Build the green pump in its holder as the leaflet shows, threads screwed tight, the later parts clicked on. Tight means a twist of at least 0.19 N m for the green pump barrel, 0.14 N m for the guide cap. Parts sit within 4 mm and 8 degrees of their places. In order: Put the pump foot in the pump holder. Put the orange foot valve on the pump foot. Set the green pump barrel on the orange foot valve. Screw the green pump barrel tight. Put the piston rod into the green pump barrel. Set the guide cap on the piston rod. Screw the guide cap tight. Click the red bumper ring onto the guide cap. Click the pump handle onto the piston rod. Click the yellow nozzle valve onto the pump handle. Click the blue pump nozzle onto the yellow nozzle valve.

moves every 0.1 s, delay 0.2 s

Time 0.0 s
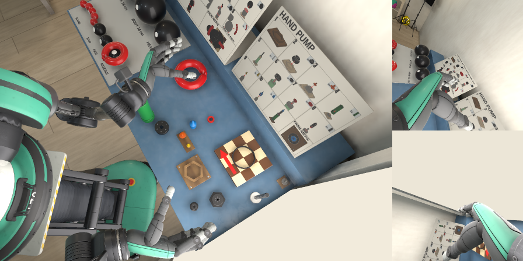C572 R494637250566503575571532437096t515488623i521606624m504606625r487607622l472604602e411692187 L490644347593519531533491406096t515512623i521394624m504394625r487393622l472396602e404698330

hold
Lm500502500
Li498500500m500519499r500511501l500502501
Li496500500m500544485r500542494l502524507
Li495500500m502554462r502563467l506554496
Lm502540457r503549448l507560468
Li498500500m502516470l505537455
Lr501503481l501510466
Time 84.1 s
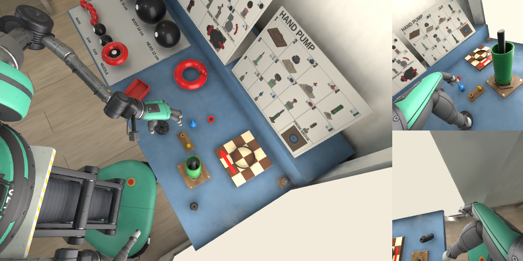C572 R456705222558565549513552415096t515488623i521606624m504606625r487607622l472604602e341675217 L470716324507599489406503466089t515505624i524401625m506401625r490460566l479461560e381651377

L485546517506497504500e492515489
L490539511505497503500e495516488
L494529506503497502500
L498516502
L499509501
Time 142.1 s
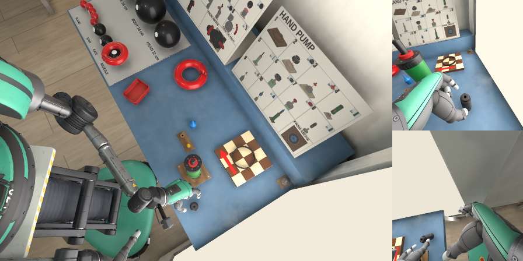C572 R457705222558566549512552415096t515488623i521606624m504606625r487607622l472604602e341675217 L493734258530590468426500433033t515487625i515421625m506456574r490460566l479461560e406684322

L503509496t500496500i500505500
L501505498t500496500i500505500
Lt500495500i500505500
Lt500495500i500505500
Lt500495500i500505500
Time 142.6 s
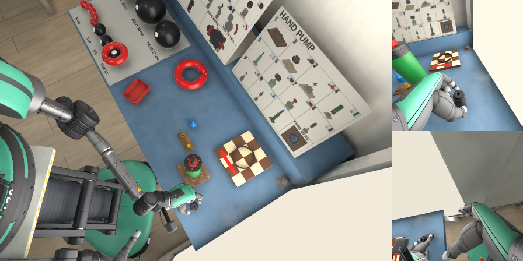C572 R456705222558565549513552415096t515488623i521606624m504606625r487607622l472604602e341675217 L495741256529590467425500433024t515482625i515428625m506457574r490460566l479461560e407684318

Lt500495500i500505500
Lt500495500i500506500
Lt500496499i500505499
Lt501488497i502512496m500500497r500500498l500500498
L500498500t501481494i503519493r500500497l500500497
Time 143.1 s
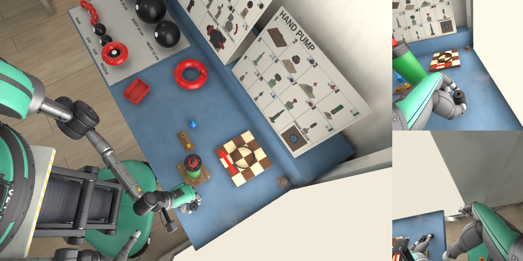C572 R456705222558565549513552415096t515488623i521606624m504606625r487607622l472604602e341675217 L495741256529590467425500433015t515476625i515434626m506457574r490460566l479461560e407684318

L500488500500499500500t502479494i503519493m500500497r500500497l501500497
L500476500500498500500t502479494i503520494m500500497r500500497l501499497
L500462501500497500500m500500497r500500497e503498504
L500453502500496500500m500500497r500500497l500500498e512495509
L500447504500496500500m500500497r500500497l500500498e514495510
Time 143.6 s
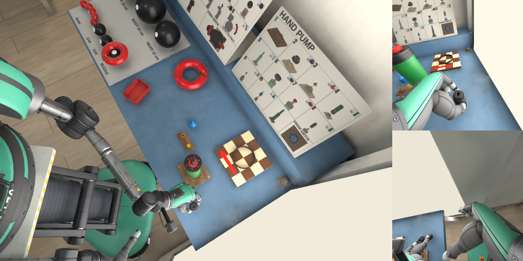C572 R456705222558565549513552415096t515488623i521606624m504606625r487607622l472604602e341675217 L495734256530590468427500432014t515475624i516435625m506456570r490460562l479460556e407684319

L500447507500496500500e511496506
L500446510500497500500m500500497r500499497l500499498e508497505
L501446513e509496505
L500448517m500500497l500499498e505498504
L501449522500501501500
